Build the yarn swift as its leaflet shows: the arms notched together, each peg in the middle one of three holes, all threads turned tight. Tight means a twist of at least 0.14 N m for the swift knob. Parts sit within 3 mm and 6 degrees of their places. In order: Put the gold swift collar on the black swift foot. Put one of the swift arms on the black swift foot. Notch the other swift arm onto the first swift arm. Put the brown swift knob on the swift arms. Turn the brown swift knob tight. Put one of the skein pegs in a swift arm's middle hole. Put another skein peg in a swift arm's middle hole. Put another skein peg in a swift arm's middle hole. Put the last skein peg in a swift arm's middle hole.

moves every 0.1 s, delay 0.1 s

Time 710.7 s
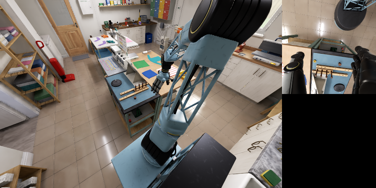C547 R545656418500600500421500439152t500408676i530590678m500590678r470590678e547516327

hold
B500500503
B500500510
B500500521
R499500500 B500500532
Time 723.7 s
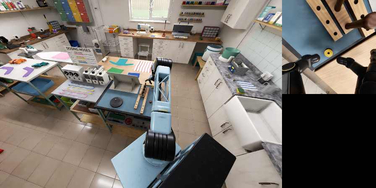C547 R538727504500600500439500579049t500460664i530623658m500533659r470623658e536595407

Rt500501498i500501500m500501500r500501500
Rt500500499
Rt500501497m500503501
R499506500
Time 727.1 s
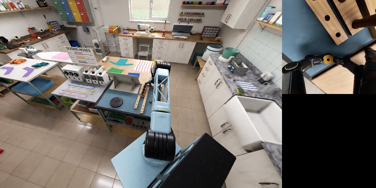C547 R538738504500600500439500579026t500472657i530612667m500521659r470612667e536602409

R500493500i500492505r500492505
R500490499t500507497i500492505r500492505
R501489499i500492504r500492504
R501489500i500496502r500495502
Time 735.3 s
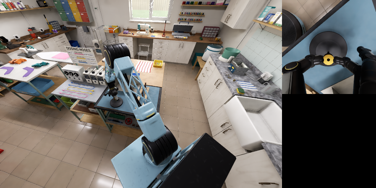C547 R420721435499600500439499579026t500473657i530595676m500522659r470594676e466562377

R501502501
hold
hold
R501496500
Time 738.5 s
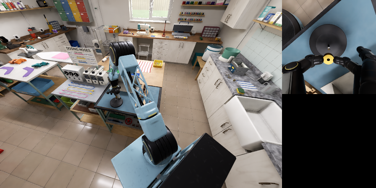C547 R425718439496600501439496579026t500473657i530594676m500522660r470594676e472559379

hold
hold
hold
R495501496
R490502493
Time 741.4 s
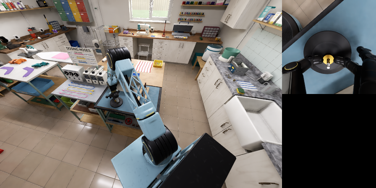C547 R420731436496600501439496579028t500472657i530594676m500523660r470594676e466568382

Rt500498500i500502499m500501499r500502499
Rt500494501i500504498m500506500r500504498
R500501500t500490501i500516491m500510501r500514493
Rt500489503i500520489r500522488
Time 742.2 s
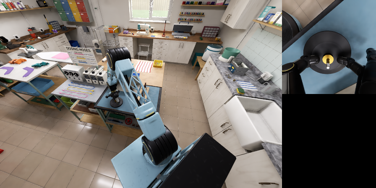C547 R420731436496600501439497579049t500461657i530618663m500533660r470619662e466568382

R501486500i500505496r500504497
R500477500t500501501i500503498
R500476499t500505500r500501499
R500483500t500506499
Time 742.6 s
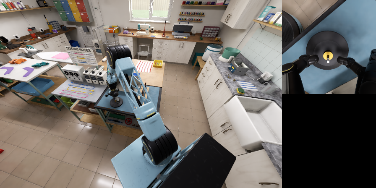C547 R420725436495600501439496579051t500459659i530625657m500533660r470624658e467564380

R500492500
Rr500502498
Ri500501499
hold
Rt500498503i500499501m500502503r500501499
Rt500491511i500493505m500515512r500495504
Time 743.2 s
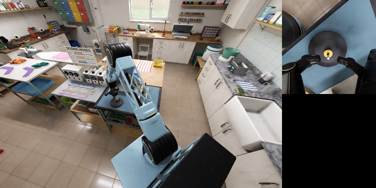C547 R420721435496600501439496579046t500464658i530623658m500533660r470622659e468561378

Rt500468520i500480514m500535519r500482513
Rt500452516i500478515m500543515r500474516
Rt500458508i500476513m500536506r500478511
Rt500472499i500483508
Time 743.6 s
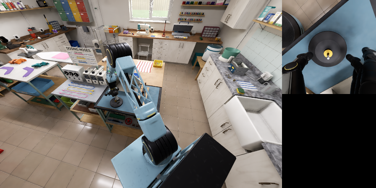C547 R420721435496600501439496579123t500428679i530604672m500573680r470598676e468561378

Rt500486497m500510499r500497500
Rt500494498m500507499r500500499
hold
R500494500500502500500t500503499i500496500m500496499r500495500
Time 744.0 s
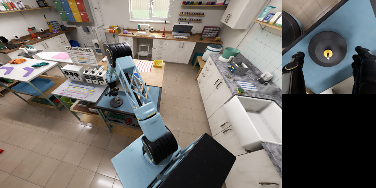C547 R420721435496600501439496579152t500408676i530591678m500590678r470591678e468561378

R500483500500505500500t500506500i500493500m500491500r500493500
R509476498500515500500t500509500i500490500m500489500r500490500
R524477496500528499500t500510500i500490500m500490500r500490500
R535485494499536499500t500510500i500490500m500489500r500490500
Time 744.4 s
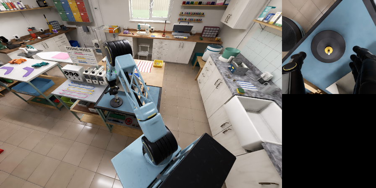C547 R423714435496600502453496588141t500415676i530581678m500580678r470581678e469557375

R541494493499539500500t500508500i500490500m500489500r500490500
R544500492499539500500t500507500i500489500m500489500r500489500
R544501491499539499500t500506500i500489500m500489500r500489500
R544501491499539499500t500507500i500489500m500489500r500489500
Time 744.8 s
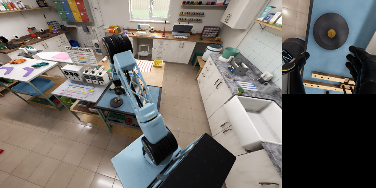C547 R440712432498600503508497600118t500425676i530568678m500566678r470568678e470549369

R544501492499539499500t500508500i500489500m500489500r500489500
R546501493499539499500t500509500i500489500m500489500r500489500
R545502494499539500500t500509500i500488500m500489500r500488500
R544502499499539500500t500510500i500488500m500488500r500488500e508498503
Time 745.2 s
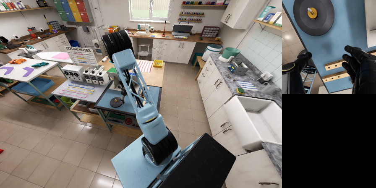C547 R459712429500600502562499578096t500434677i530555678m500553678r470555678e471546366

R544503506499538500500t500510500i500488500m500488500r500488500
R541504515499539500500t500510500i500489500m500488500r500488500
R536505524499539500500t500510500i500488500m500489500r500488500
R531507530499538500500t500510500i500495500m500495500r500495500
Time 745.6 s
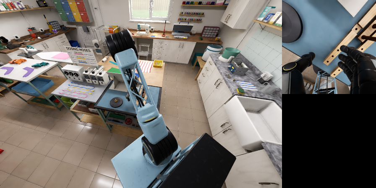C547 R477714433500600501595500531072t500444677i530541678m500539678r470541678e474547368

R527511533499538500500t500510500i500495500m500496500r500495500
R521515527500531500500t500511500i500497500r500497500
R512519516500519500500t500512500
R506517507501508500500t500502499m500498499
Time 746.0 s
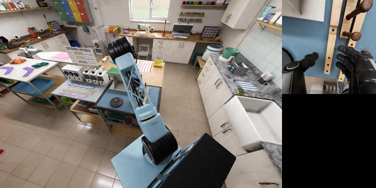C547 R487719445500600499598500482055t500456677i530535678m500534678r470535678e473556376

R503509502501502499500t500504498i500496499m500497499r500496499
R500502500t500503500i500499500m500500499r500499500
Rt500503500i500499500m500500501r500499500
Rt500506499i500498500m500498500r500498500
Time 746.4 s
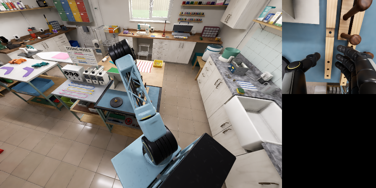C547 R488723446500600500597500478048t500461676i530533678m500532677r470532678e472560379

Rt500502500i500501500m500501500r500501500
Rt500502500i500501500m500501500
hold
R500502500
R500510499
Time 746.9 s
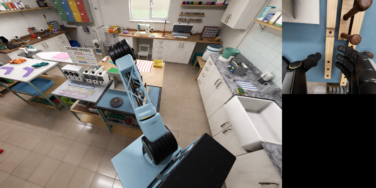C547 R488723446500600500598500478046t500464676i530533678m500533678r470533678e472560379

R501519498
R501523499
R501521500
R500512500
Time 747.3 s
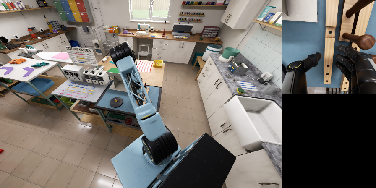C547 R488730445500600500598500478046t500464676i530533678m500533678r470533678e472564382

hold
R500500500
hold
R501500500500501500500
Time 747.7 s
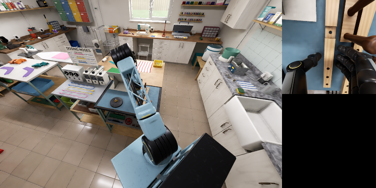C547 R489732445500600500598500478046t500464676i530533678m500533678r470533678e472566384

hold
hold
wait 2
R499500500
R498500500
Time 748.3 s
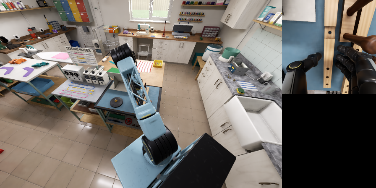C547 R489732445500600500597500477046t500464676i530533678m500533678r470533678e472566384

hold
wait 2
Rt500503500i500497500m500497500r500497500
Rt500507500i500493500m500493500r500493500
Rt500510500i500490500m500490500r500490500
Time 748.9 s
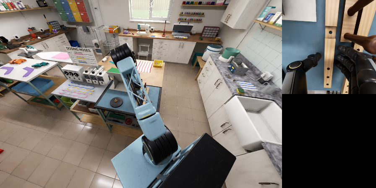C547 R488733445500600500597500477045t500465676i530533678m500533678r470533678e472566384

Rt500511500i500490500m500494500r500490500
Rt500505499i500497499m500497499r500497499
Rt500510496i500495498m500495498r500495498
Rt500516494i500492497m500491497r500492497
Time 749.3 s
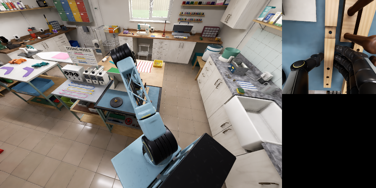C547 R488733445500600500597500477028t500474676i530524678m500525678r470524678e472566384

Rt500516494
R500496500t500516494i500491497m500491497r500491497
R500490500t500517493i500489497m500489497r500489497
R500485500t500517494
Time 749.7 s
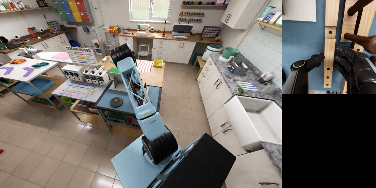C547 R488732445500600500597500477025t500476675i530524677m500524677r470524677e472566384

R500485500
R501488500
hold
Rt500517494i500490497m500491498r500491498
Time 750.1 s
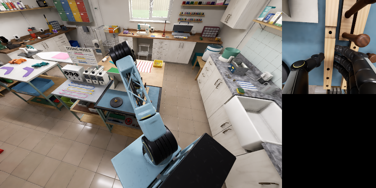C547 R488727445500600500597500477025t500475675i530523678m500523677r470523677e472562381

hold
R499499500
Rt500516494i500491497m500491497
hold
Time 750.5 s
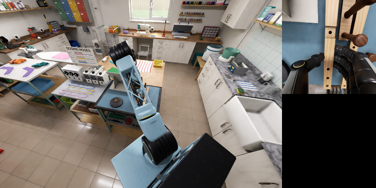C547 R488726445500600500597500477025t500475675i530523678m500523678r470523678e472562381

R500491500t500515495r500492498
R500476500m500492497
R500460499
R500450498
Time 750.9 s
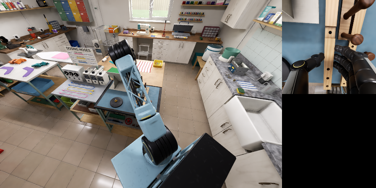C547 R488722445500600500597500477025t500475675i530523678m500523678r470523678e472559378

R493448495501504500500
R480452490501512500500
R467463483501518499500
R457476477500521498500
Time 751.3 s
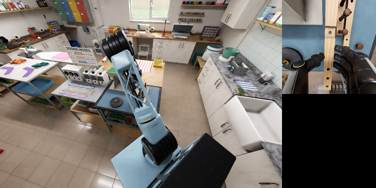C547 R484701443500600501595501470025t500475675i530523678m500523678r470523678e469547366

R450488477500522498500
R447495479500523498500
R446500482501523499500
R446504486501522499500
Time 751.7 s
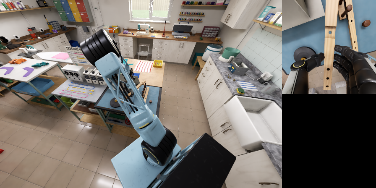C547 R465695434502600501581499441025t500475675i530523678m500523678r470523678e455545351

R446508490500521499500
R445510493500519499500
R445511493500513499500
R445510493500506499500
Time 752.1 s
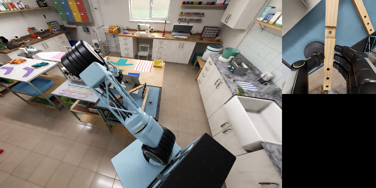C547 R442697429504600501558498419025t500475675i530523678m500523678r470523678e439552342

R445510493
R445510494
R449513494
R455519494
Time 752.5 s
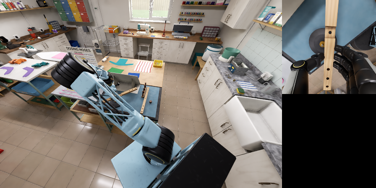C547 R418702427505600500554497416025t500475675i530523678m500523678r470523678e428561336

R468523496
R484523498
R497517500
R501508501
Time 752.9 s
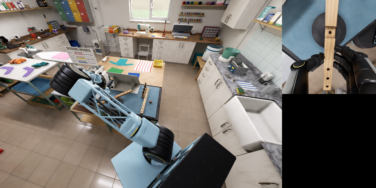C547 R404711425505600500554497416025t500475675i530523678m500523678r470523678e422570336

hold
hold
hold
hold
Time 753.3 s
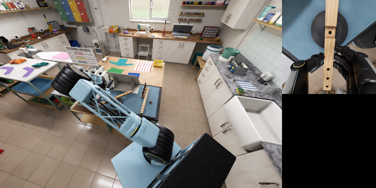C547 R404713425504600500554498416025t500475675i530523678m500523678r470523678e421571337

hold
R501499500
hold
R501499499t500514495i500492497r500493498
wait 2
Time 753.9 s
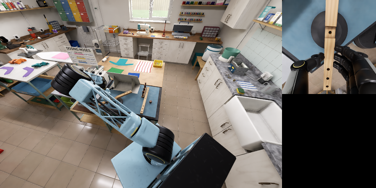C547 R405713425504600500554498416025t500475675i530523678m500523678r470523678e421571337

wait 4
R501501500501500499500
R502502501502500498500
R501504500
R500504500
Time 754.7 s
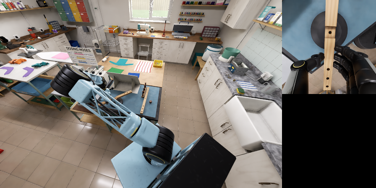C547 R405714425505600501554498416025t500475675i530523678m500523678r470523678e420572336

R500505500
R501504500
R500503500500500499500
hold
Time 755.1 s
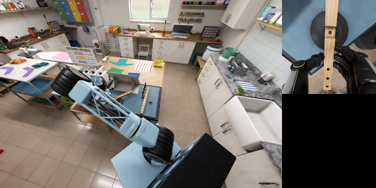C547 R405716425506600502554498416025t500475675i530523678m500523678r470523678e420573336

hold
hold
R501508500
R501516500
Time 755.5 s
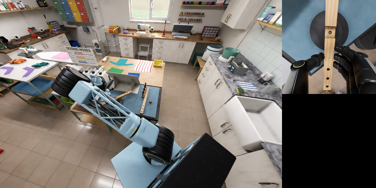C547 R405716425506600501554498416025t500475675i530523678m500523678r470523678e419574336

R500517500
R500510500
R500504500
R500501500
